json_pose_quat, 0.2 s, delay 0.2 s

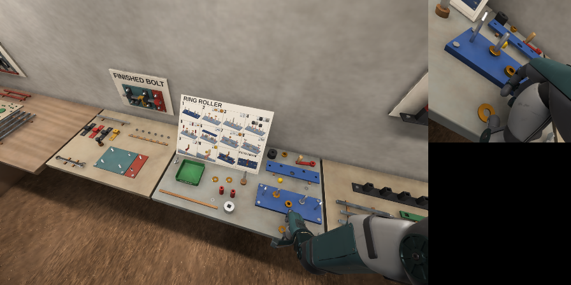R 307 338 24, -3 11 -99, 72 69 5, 22, tips 17 21 107, 17 72 108, 6 44 74. Base. Head 66 49. Camera -28 244 773, 27 60 -76, 91 -41 0
{"arm": {"position": [0.307, 0.338, 0.024], "rotation": [0.037, -0.390, -0.919, -0.045], "gripper": 0.022, "thumb": [0.017, 0.021, 0.107], "index": [0.017, 0.072, 0.108], "middle": [0.006, 0.044, 0.074]}, "base": [0.000, 0.000, 0.000], "head": [1.150, 0.856]}

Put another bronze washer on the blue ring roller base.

{"arm": {"position": [0.305, 0.340, 0.008]}, "head": [1.148, 0.856]}
